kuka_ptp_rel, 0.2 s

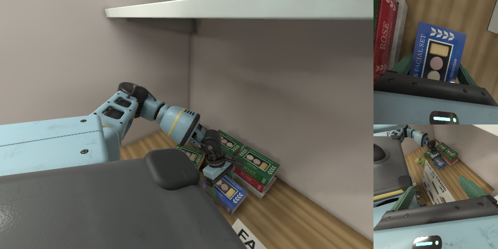R joints 90 72 -1 131 -40 86 3, 247 -234 490, 22 78 -58, 96 -26 1, 110. L joints 101 68 -108 116 -89 46 -38, 408 259 23, 7 -43 -90, -98 -18 1, 97. Torso joints 450. Base. Head 59 37. Camera 132 75 560, 41 69 -60, 86 -51 0

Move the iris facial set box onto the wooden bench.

L: PTP_REL {A1 -0.02, A2 -0.02, A3 -0.01, A4 -0.03, A5 0.05, A6 0.08, A7 -0.02}
L: GRIP(106.6)
